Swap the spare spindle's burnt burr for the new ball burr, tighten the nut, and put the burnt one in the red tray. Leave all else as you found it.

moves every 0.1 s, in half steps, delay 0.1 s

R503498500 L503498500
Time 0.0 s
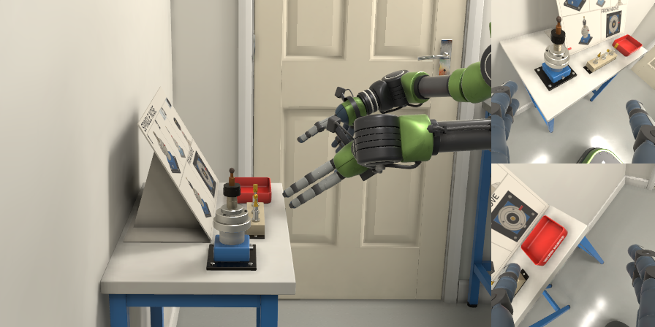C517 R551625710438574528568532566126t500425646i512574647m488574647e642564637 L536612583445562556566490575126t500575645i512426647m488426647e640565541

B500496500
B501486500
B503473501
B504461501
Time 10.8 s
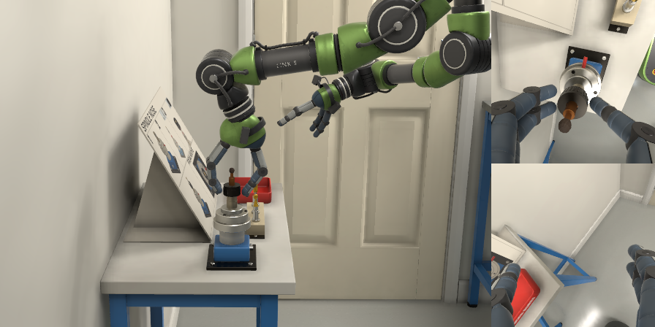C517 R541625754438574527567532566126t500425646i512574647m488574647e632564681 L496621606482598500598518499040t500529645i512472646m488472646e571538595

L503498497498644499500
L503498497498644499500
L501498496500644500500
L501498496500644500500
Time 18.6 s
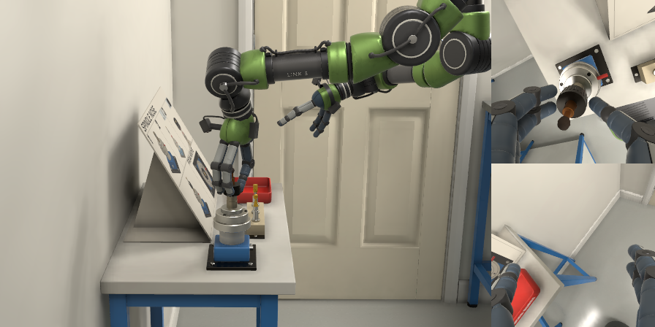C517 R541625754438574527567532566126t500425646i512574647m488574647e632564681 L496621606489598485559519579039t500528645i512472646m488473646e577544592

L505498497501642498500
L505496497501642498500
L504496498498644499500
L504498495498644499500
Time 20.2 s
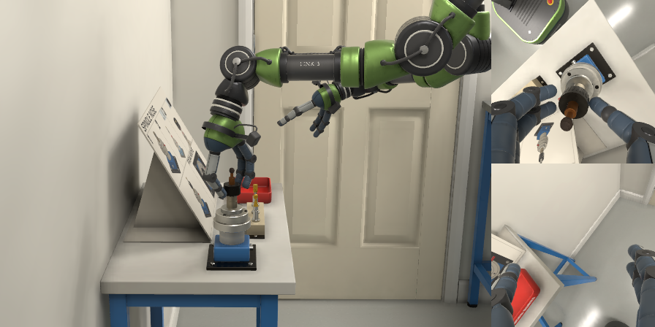C517 R541625754438574527567532566126t500425646i512574647m488574647e632564681 L496621606515598512425519436040t500529645i512472646m488472646e584549595

L498498499500606503500
L501500498500578503500
L501498498500554503500
L501498498502530501500
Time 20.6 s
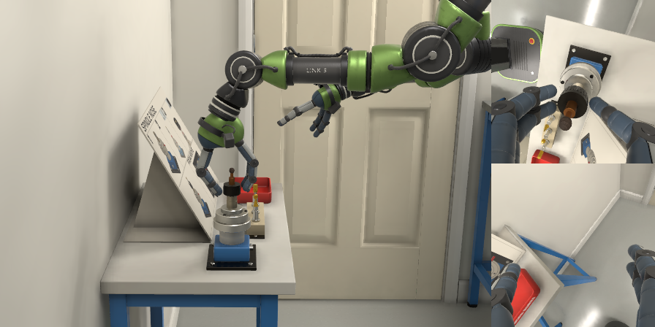C517 R541625754438574527567532566126t500425646i512574647m488574647e632564681 L495621606518598502402518489040t500529645i512472646m488472646e587551594

hold
L501498498500504500500
hold
hold
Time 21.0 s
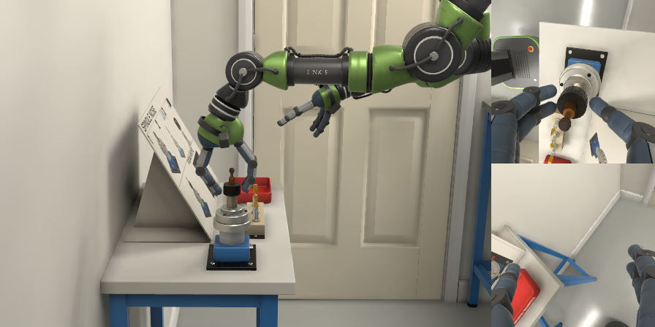C517 R541625754438574527567532566126t500425646i512574647m488574647e632564681 L495621606518598500402518498040t500529645i512472646m488472646e588551593

Lt500497500i500504500m500504500
Lt500490500i500510500m500510500
L503500500500498500500t500492499i500506499m500506499
Lt500499500i500502500m500502500
L503500500500496500500t500497499i500503499m500503499
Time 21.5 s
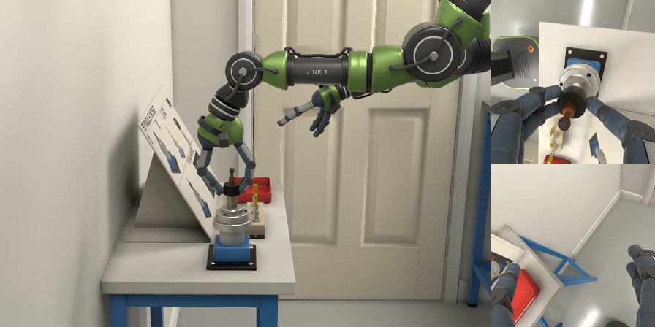C517 R541625754438574527567532566126t500425646i512574647m488574647e632564681 L495621606518598500402518498028t500523645i512478646m488478646e588551593

L503498500500494500500t500483494i500514496m500514496
L503498500500480500500t500470486i500523491m500524491
L504498498500464500500t500466482i500527489m500527489
L504498498500438500500
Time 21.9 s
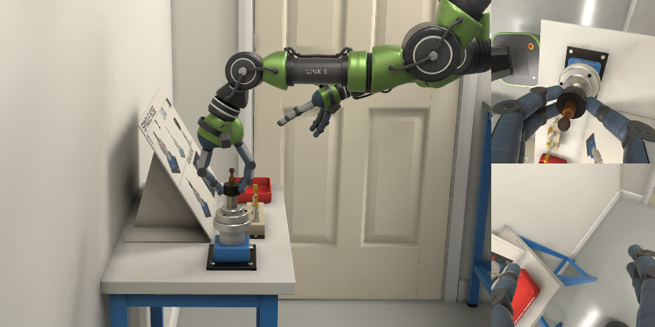C517 R541625754438574527567532566126t500425646i512574647m488574647e632564681 L495621606518598501402518494025t500522644i512480646m488481646e588551593

L505496497500414500500i500526489
L505496497500388500500
L508496496500370500500
L508498496500360500500
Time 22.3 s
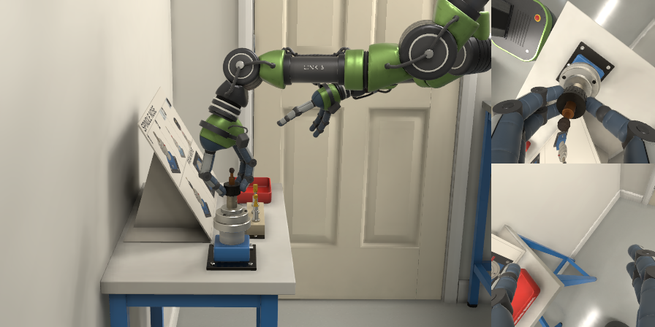C517 R540625754438574527567532566126t500425646i512574647m488574647e632564681 L495621605515598510419518444023t500521644i512481646m488481646e586551594

L507498498498356499500
L508496499498354499500
L508496499498352499500
L509498502498352499500
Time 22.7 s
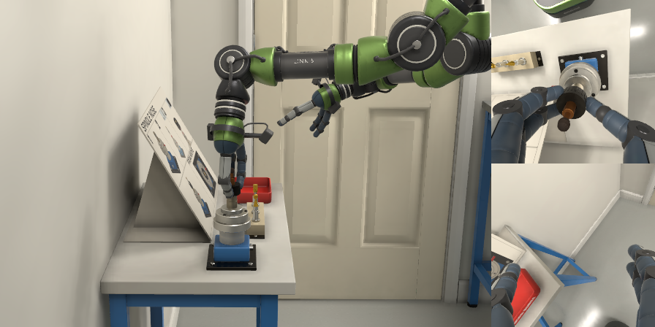C517 R541625754438574527567532567126t500425646i512574647m488574647e632564681 L496621605502598518487518403023t500521644i512481646m488481646e581547596

L509496502500354497500
L507496504500354497500
L507496504500354497500
L506496505500354497500
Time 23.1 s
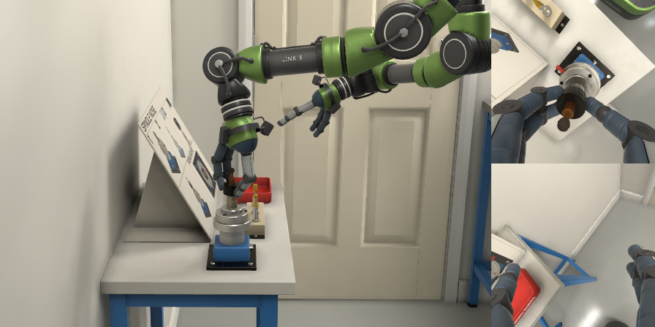C517 R541625754438574527567532567126t500425646i512574647m488574647e632564681 L496621605487598513565518426023t500521644i512481646m488481646e575542597

L506496505501354498500
L505496504501354498500
L503496505503354500500
L502496504503354500500
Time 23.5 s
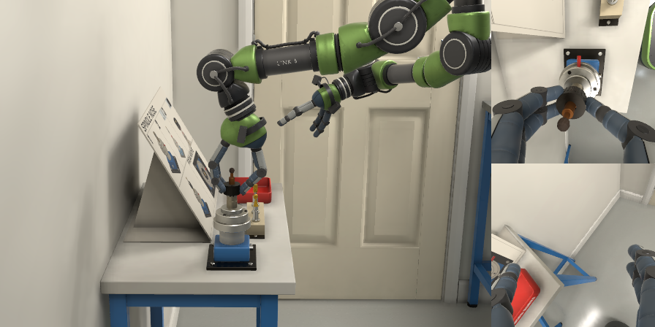C517 R541625754438574527567532566126t500425646i512574647m488574647e632564681 L496621606482598499598518501023t500521643i512481646m488481646e572539595

L502496504503354500500
L500498503503354500500t500469485m500526488
L500498503503356500500
L499498502503356500500
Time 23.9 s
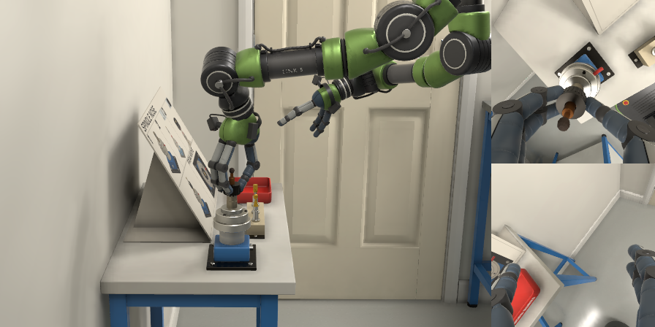C517 R541625754438574527567532566126t500425646i512574647m488574647e632564681 L496621606489598486564518575023t500521643i512481646m488481646e574542592

L499498502502354501500
L500498500500354500500
L498498499502354501500
L500498497502356501500
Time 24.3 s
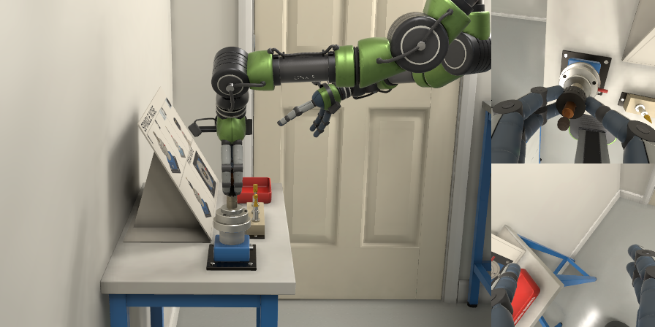C517 R541625754438574527567532566126t500425646i512574647m488574647e632564681 L496621606503598482485518597023t500521643i512481646m488481646e581547591

L500496497502358501500
L501498498500374503500
L501498498499394502500
L501498498499422502500
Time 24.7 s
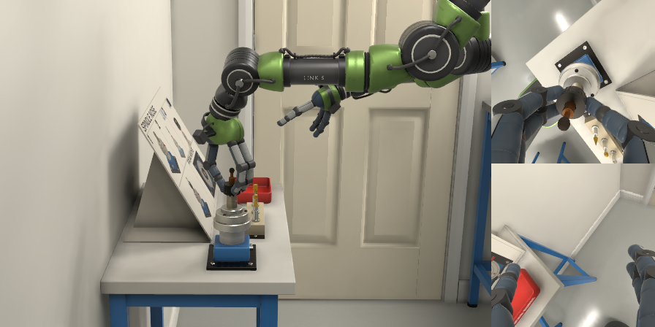C517 R540625754438574527567532566126t500425646i512574647m488574647e632564681 L495621606515598490420518558023t500521643i512480646m488481646e586551591

L503498500500446500500
L503498500500468500500
hold
hold
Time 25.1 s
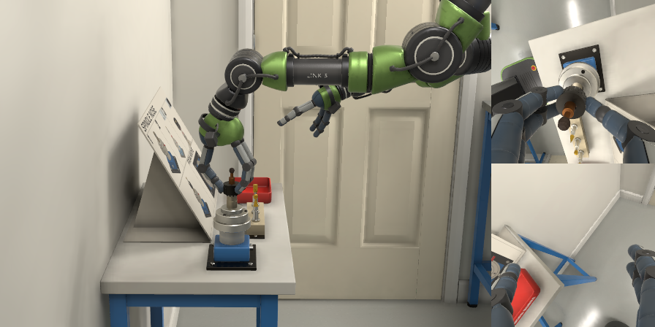C517 R541625754438574527567532567126t500425646i512574647m488574647e632564681 L495621606517599496406517530023t500521643i512480646m488481646e588551592

hold
hold
L504498501500502500500t500476490i500520492m500521491
L504496501500508500500t500492498i500507498m500507498
L504496501500524500500t500501500i500499500m500499500
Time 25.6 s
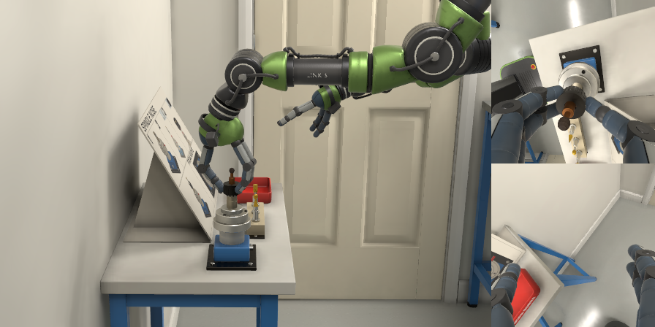C517 R541625754438574527567532567126t500425646i512574647m488574647e632564681 L495621606517599495406517529023t500521643i512480646m488481646e588551592

L504498501498544499500t500502500i500498500m500498500
L506498502498572499500t500502500i500497500m500497500
L506498502498598499500t500503500i500497500m500496500
L506498502500620500500i500497500
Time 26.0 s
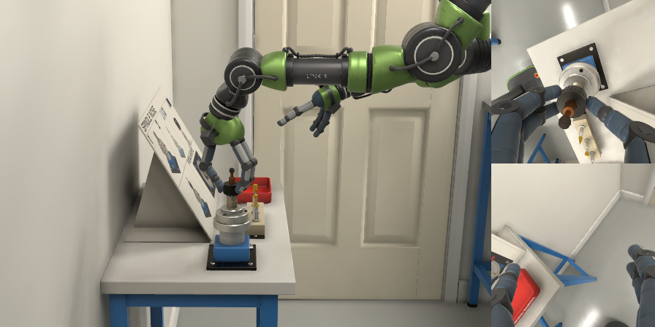C517 R541625754438574527567532566126t500425646i512574647m488574647e632564681 L495620606516598491415518549030t500524644i512477646m488478646e587551592

L506498502502632501500
L504500501503640500500i500497500m500497500
L506498499503642500500t500501501m500497500
L504498498503644500500t500502501i500498500
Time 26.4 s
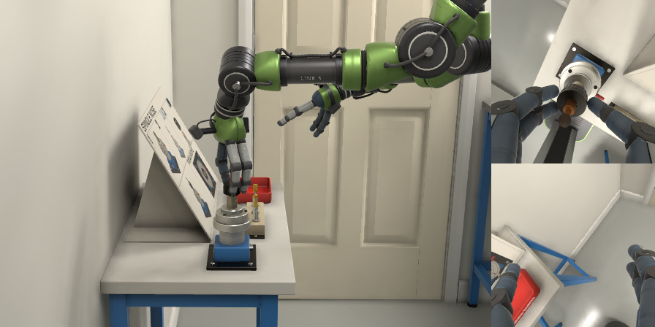C517 R541625754438574527567532566126t500425646i512574647m488574647e632564681 L496621606506598482470519593035t500526644i512474646m488475646e583549591

L506498499503644500500t500502501
L506498499501644498500
L506498499501642498500t500501500
L504496498500642500500
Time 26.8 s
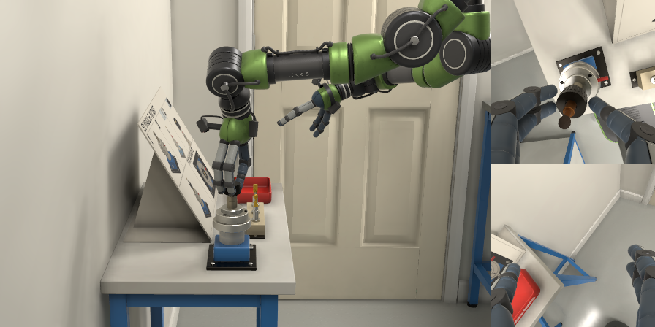C517 R541625754438574527567532566126t500425646i512574647m488574647e632564681 L496621606492598484541518590038t500528645i512473646m488472647e577544592

L505498497500642500500t500501500
L505498497498644499500
L505498497500644497500
L504496495500644497500
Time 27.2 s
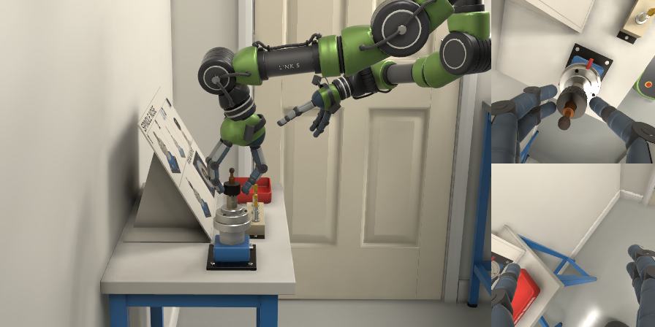C517 R541625754438574527567532566126t500425646i512574647m488574647e632564681 L496621606482598495594519530039t500529645i512473646m488472647e572540594

L504498495498642499500
L501498496500642500500
L503498497498644499500
L500498497497644500500
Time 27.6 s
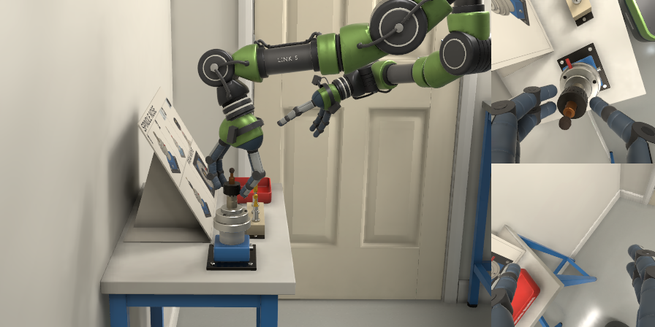C517 R541625754438574527567532566126t500425646i512574647m488574647e632564681 L496621605485598511579518441040t500529645i512473646m488472647e573540596

L500498497497644500500
L501498498499644502500
L501498498499644502500
L501498498499644502500
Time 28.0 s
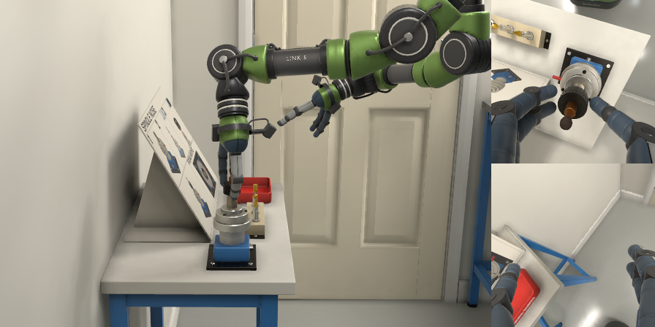C517 R541625754438574527567532566126t500425646i512574647m488574647e632564681 L496620606499598518508518402040t500529645i512473646m488472647e578544597

L498500499499642502500
L498498499499642502500
L500498500500640503500
L500498500500626503500
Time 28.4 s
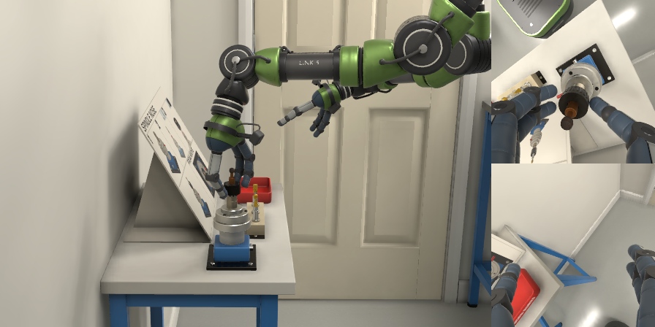C517 R541625754438574527567532566126t500425646i512574647m488574647e632564681 L496620606513598513432518429040t500529645i512473646m488472647e585549595

L500498500500606503500
L500498500500578503500
L501498498500554503500
L501498498502530501500
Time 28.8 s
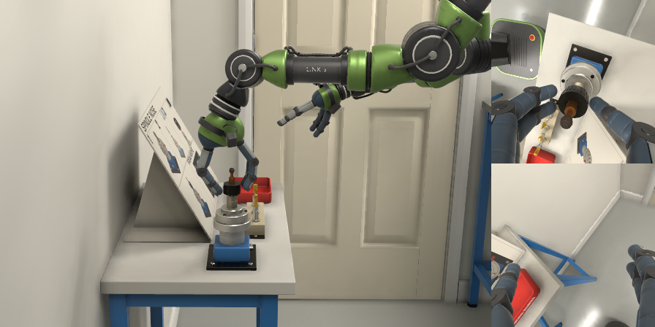C517 R541625754438574527567532566126t500425646i512574647m488574647e632564681 L496620606518598503403518485040t500529645i512473646m488472647e588551594

L501500498500514500500
hold
hold
L503498500
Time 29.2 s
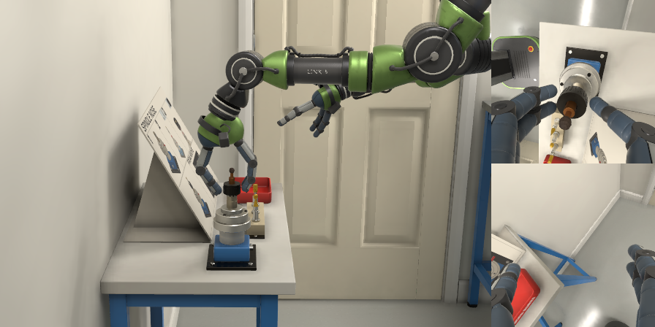C517 R541625754438574527567532566126t500425646i512574647m488574647e632564681 L495621606518598500402518498040t500529645i512473646m488472647e588551593

hold
Lt500492500i500508500m500508500
L503496500t500497500i500503500m500503500
L501496498500498500500t500485496i500511497m500512497
Lt500501500i500505500m500505500
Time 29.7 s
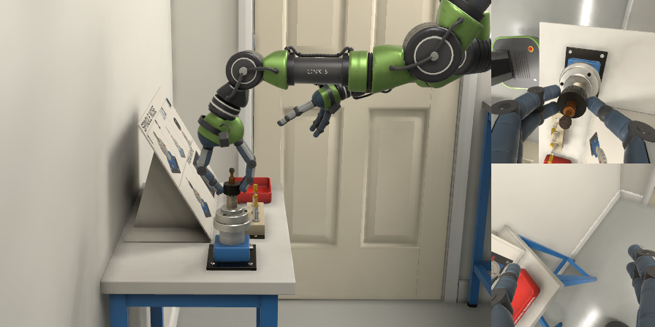C517 R541625754438574527567532566126t500425646i512574647m488574647e632564681 L495620606518598500402518498031t500525645i512477646m488477647e588552593

L503498500500498500500i500500501
L504498498502496501500t500489497i500508498m500507498
L503498497502488501500t500474489i500518493m500517493
L503500497500474500500t500471487i500521491m500520491
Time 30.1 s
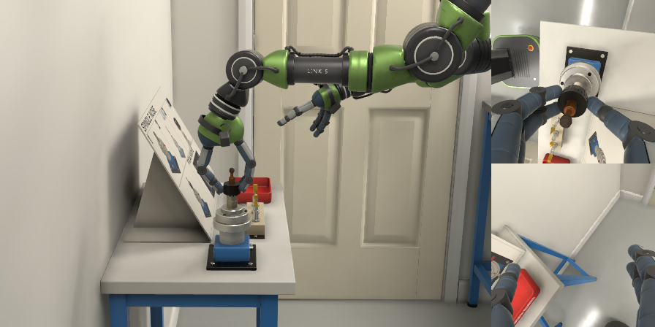C517 R541625754438574527567532566126t500425646i512574647m488574647e632564681 L495620606517598501402517496027t500523645i512479646m488480646e588552593

L503498497500452500500t500475489i500519493m500518493
L505498497500426500500t500473487i500522491m500521491
L505496497500400500500t500472487
L507496495500378500500t500469485i500524490m500524490
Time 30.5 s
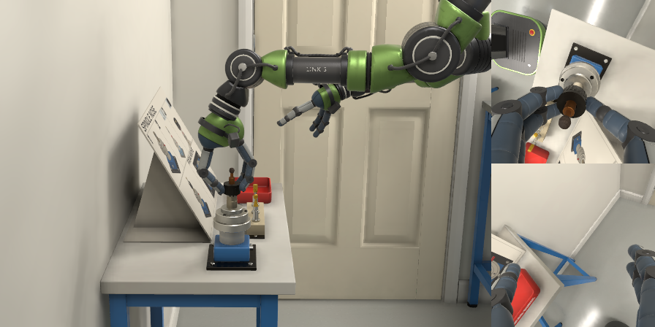C517 R540626754438574527567532566126t500425646i512574647m488574647e632564681 L495620606516598507407517467024t500522644i512480646m488481646e588551594

L507496495498364499500t500468483i500525489m500524489
L508498496498356499500t500468484
L508498499498354499500t500469484
L508496499498354499500
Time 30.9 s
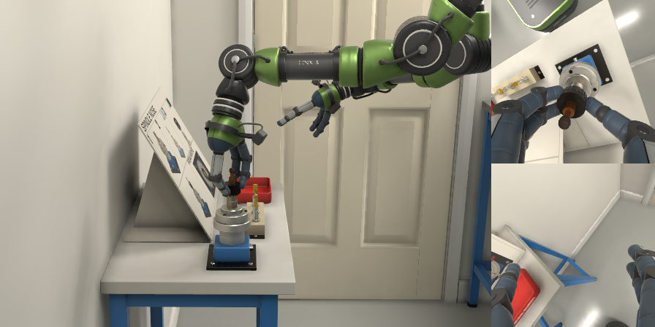C517 R540625754438574527567532566126t500425646i512574647m488574647e632564681 L495620605509598516448518416023t500521644i512481646m488481646e584549596

L508496499498354499500
L509496502500354497500
L509496502500354497500
L507496504501354498500
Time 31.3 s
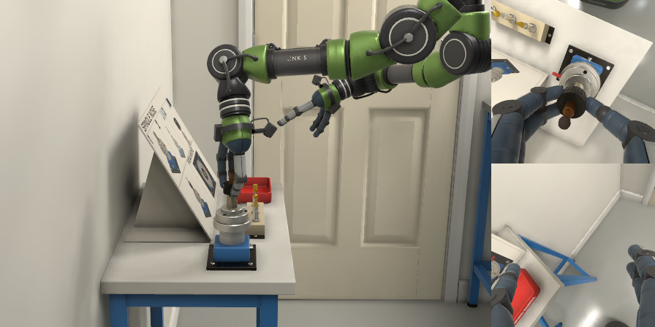C517 R541625754438574527567532567126t500425646i512574647m488574647e632564681 L496620605492598516539518410023t500521643i512480646m488481646e578544597

L507496504501354498500
L506496505501354498500
L505496504501354498500
L503496505501354498500
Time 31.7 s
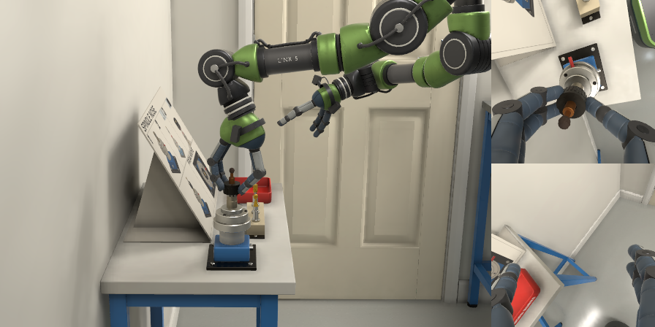C517 R541625754438574527567532567126t500425646i512574647m488574647e632564681 L496620605483598506590518460023t500521643i512480646m488481646e573539596

L502496504503354500500
L502496504503356500500
L500496503503356500500
L500496503503354500500
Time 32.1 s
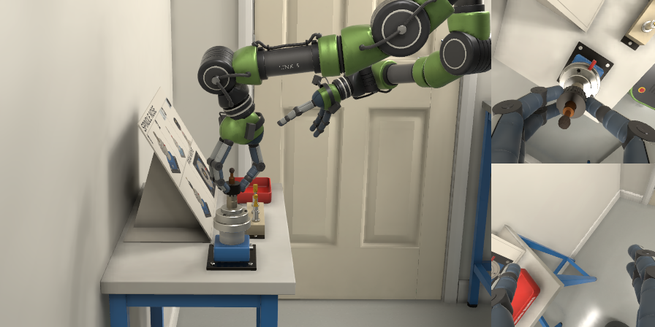C517 R541625754438574527567532566126t500425646i512574647m488574647e632564681 L496620606485598490584518551023t500521643i512480646m488481646e573540593

L499496502502354501500
L499496502502354501500
L500496500502354501500
L498496499502354501500
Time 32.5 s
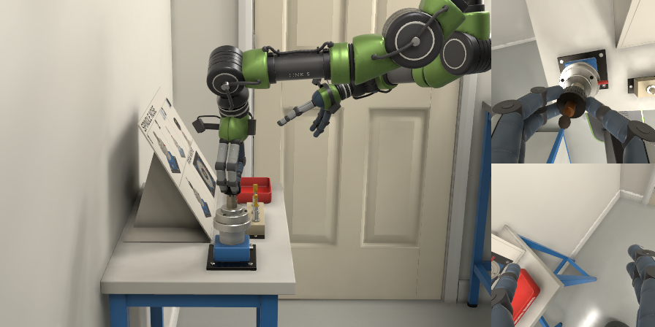C517 R541625754438574527567532566126t500425646i512574647m488574647e632564681 L496620606496598482527518595023t500521643i512480646m488481646e578545591

L498496499500356500500
L500496497500356500500
L500496497499366502500
L501496498500382503500
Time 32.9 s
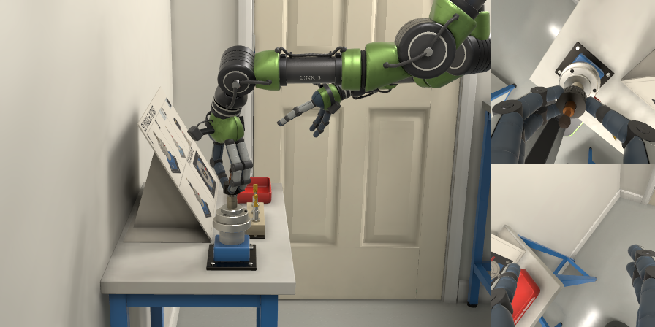C517 R541626754438574527567532566126t500425646i512574647m488574647e632564681 L495620606512598487438518577023t500521643i512480646m488481646e584549591

L501496498500408503500
L501496498499434502500
L503496500499458502500
hold
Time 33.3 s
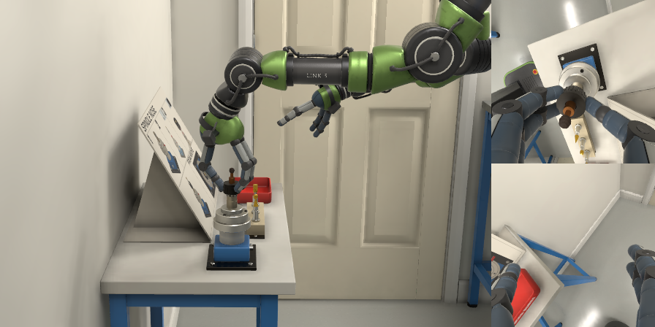C517 R541625754438574527567532566126t500425646i512574647m488574647e632564681 L495620606516599494409517538023t500521643i512480646m488481646e588551592

hold
hold
hold
Lt500477490i500519492m500520492
L503496500501506498500t500492497i500507498m500507498
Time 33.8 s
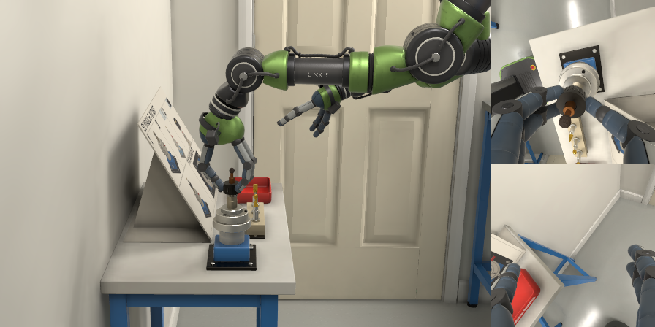C517 R541625754438574527567532567126t500425646i512574647m488574647e632564681 L495620606516599495406517530023t500521643i512480646m488481646e588552592

L504496501501522498500t500501500i500499500m500499500
L504498501498544499500t500502500i500498500m500498500
L504498501498572499500t500502500i500497500m500497500
L506498502500596500500t500502500i500497500m500497500
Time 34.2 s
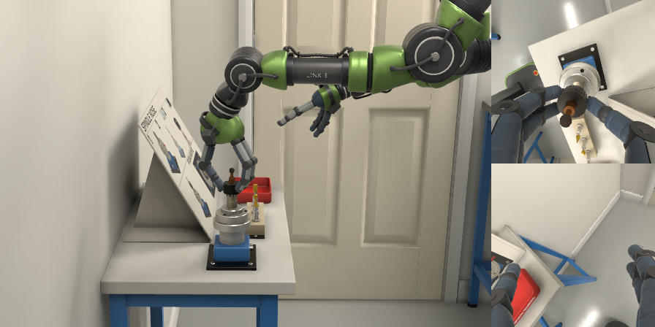C517 R541625754438574527567532566126t500425646i512574647m488574647e632564681 L495620606516598492412518544029t500524644i512478646m488479646e588551592

L504498501500618500500t500502500m500497500
L506498502502632501500
L504498501502640501500
L506498499503642500500i500498500m500497500
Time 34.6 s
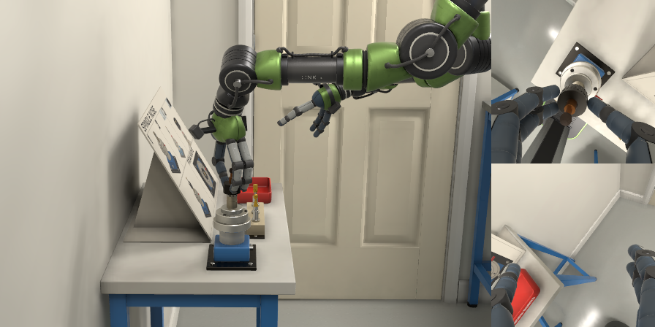C517 R541625754438574527567532566126t500425646i512574647m488574647e632564681 L496620606509598484451519585033t500526644i512476646m488476646e585550591

L503496500503644500500t500501501i500497500
L506496499501644498500t500502501
L506496499501644498500m500498500
L506496499501642498500
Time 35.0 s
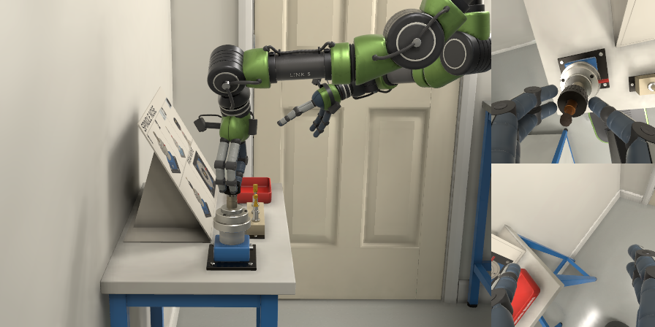C517 R541625754438574527567532566126t500425646i512574647m488574647e632564681 L496620606492598483540518590038t500528645i512473646m488473646e579545591

L505496497501642498500t500501501
L505498497501642498500
L505498497498644499500
L504498498498644499500
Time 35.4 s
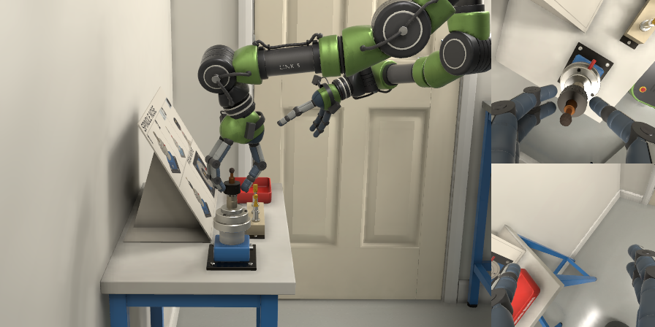C517 R541625754438574527567532566126t500425646i512574647m488574647e632564681 L496620606483598495594518530040t500529646i512473646m488472646e573540593

L503496497498644499500
L504496495498642499500
L503496497498642499500
L503498497498644499500
